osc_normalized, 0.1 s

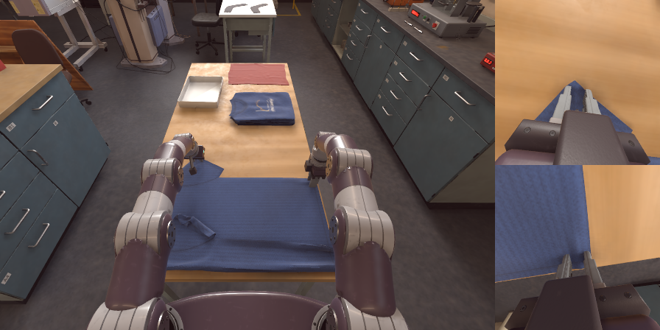R 608 -270 814, 0 0 -100, 100 0 0, 26. L 736 228 819, 48 0 -88, -1 -100 0, 26. Base. Head 0 48. Camera 21 0 1571, 67 0 -74, 0 -100 0

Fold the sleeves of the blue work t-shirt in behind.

[-0.003, 0.000, 0.000, 0.006, 0.005, 0.000, 0.54, 0.000, -0.005, 0.000, 0.000, 0.004, 0.000, 0.52, 0.000, 0.000, 0.000, 0.000, 0.000]
